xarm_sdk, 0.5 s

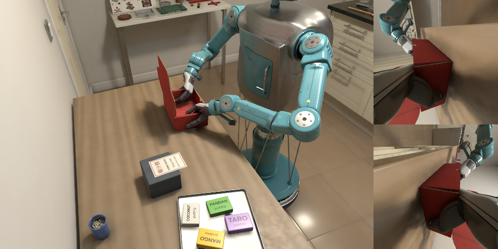R 484 -150 28, 77 -16 -61, 20 98 0, 14, tips 14 32 125, 21 61 125, 4 61 125. L 517 52 30, 78 -11 -62, 13 99 -1, 4, tips 16 -36 123, 21 -55 123, 4 -56 124. Base. Camera 897 909 769, -31 -72 -62, -90 44 -6
right.set_servo_cartesian([484.5, -149.5, 27.8, 179.8, 52.1, 168.2])
right.set_gripper_position(127)
right.move_thumb(13.7, 31.7, 124.5)
right.move_index(20.8, 60.8, 125.5)
right.move_middle(4.2, 61.2, 125.1)
left.set_servo_cartesian([517.1, 51.7, 30.2, -179.4, 51.8, 172.9])
left.set_gripper_position(36)
left.move_thumb(16.3, -36.1, 123.4)
left.move_index(20.9, -54.6, 123.0)
left.move_middle(4.3, -55.7, 123.7)
base.move(0.0, 0.0, 0.0)

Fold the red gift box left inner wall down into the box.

right.set_servo_cartesian([489.3, -152.9, 16.7, 180.4, 53.5, 168.4])
right.set_gripper_position(93)
right.move_thumb(16.4, 36.0, 123.6)
right.move_index(20.7, 61.0, 125.5)
right.move_middle(4.2, 61.4, 125.4)
left.set_servo_cartesian([518.2, 50.6, 7.3, -179.8, 53.9, 172.3])
left.set_gripper_position(0)
left.move_thumb(18.5, -62.7, 111.3)
left.move_index(20.1, -42.2, 118.2)
left.move_middle(4.3, -49.7, 120.7)
base.move(0.1, -0.1, 0.0)
